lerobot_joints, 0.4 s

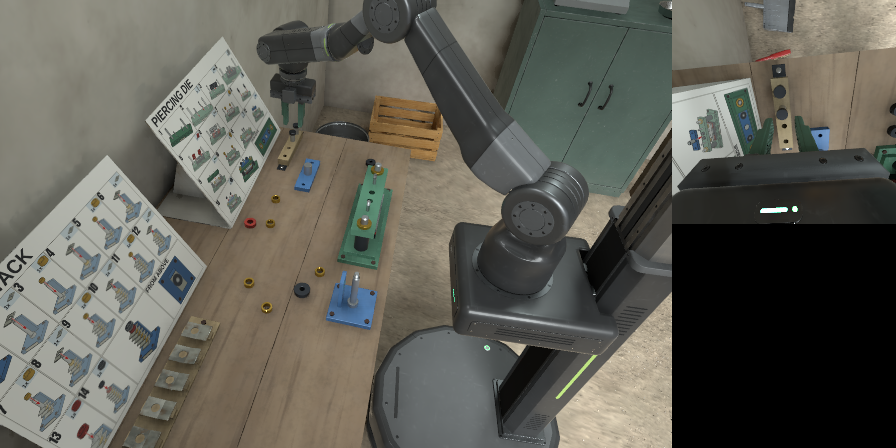R joints 31 63 48 0 69 -117, 607 -410 86, 0 0 -100, -100 8 0, 30. Torso joints 465. Base. Camera 381 665 775, 6 -71 -70, -99 -14 6
{"j1.pos": 31.4, "j2.pos": 62.7, "j3.pos": 48.1, "j4.pos": 0.1, "j5.pos": 69.0, "j6.pos": -116.8, "grip.pos": 27, "t1.pos": 464.9, "forward.pos": 0.0, "left.pos": 0.0, "turn_left.pos": 0.0}

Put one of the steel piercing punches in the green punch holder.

{"j1.pos": 31.4, "j2.pos": 63.9, "j3.pos": 47.9, "j4.pos": 0.0, "j5.pos": 67.9, "j6.pos": -116.9, "grip.pos": 27, "t1.pos": 465.0, "forward.pos": 0.0, "left.pos": -0.2, "turn_left.pos": 0.0}
